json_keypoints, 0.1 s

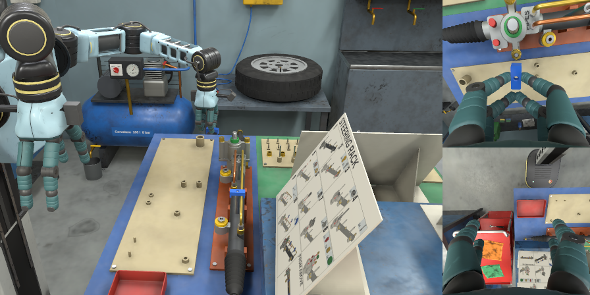R 308 -361 411, 0 0 -100, 0 100 0, 112, tips 19 -66 131, 19 66 131, -19 66 131, -19 -66 131. L 474 314 177, -1 0 -100, -12 -99 0, 10, tips 19 13 130, 19 -14 131, -19 -7 129, -19 4 129. Base. Camera 594 -893 757, -5 88 -47, 100 6 0
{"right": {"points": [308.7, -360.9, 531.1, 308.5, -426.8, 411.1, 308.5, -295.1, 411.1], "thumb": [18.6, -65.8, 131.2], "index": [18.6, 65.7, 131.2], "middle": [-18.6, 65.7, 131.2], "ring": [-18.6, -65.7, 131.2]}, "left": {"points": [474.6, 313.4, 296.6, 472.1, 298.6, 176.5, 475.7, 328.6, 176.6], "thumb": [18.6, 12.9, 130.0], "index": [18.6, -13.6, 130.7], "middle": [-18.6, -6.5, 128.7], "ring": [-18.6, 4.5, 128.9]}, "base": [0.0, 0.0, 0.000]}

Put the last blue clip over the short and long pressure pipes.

{"right": {"points": [308.6, -361.2, 531.1, 308.4, -426.9, 411.0, 308.4, -295.2, 411.2]}, "left": {"points": [513.9, 253.1, 301.9, 513.9, 243.3, 181.9, 515.1, 263.2, 182.0], "thumb": [18.6, 1.8, 125.2], "index": [18.6, 5.3, 121.7], "middle": [-18.6, 6.8, 121.6], "ring": [-18.6, -8.7, 121.7]}}
